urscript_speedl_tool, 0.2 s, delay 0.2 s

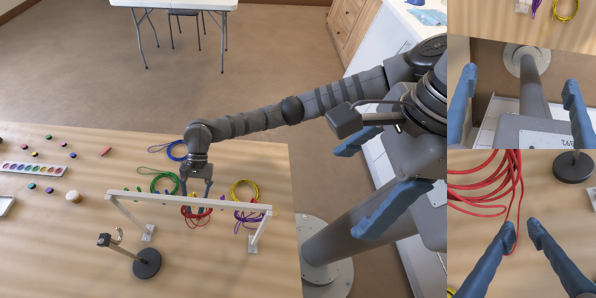R -93 656 223, -7 66 -74, -100 0 10, 18. L 206 302 144, 0 100 0, 12 0 99, 124. Camera 707, 0 81 59, 100 0 0

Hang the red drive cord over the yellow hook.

speedl(in_tool([0.018, -0.001, 0.089, 0.00, 0.00, 0.00]), a=5) # right
rq_move(218) # right
speedl(in_tool([0.000, 0.000, 0.000, 0.00, 0.00, 0.00]), a=5) # left
rq_move(0) # left
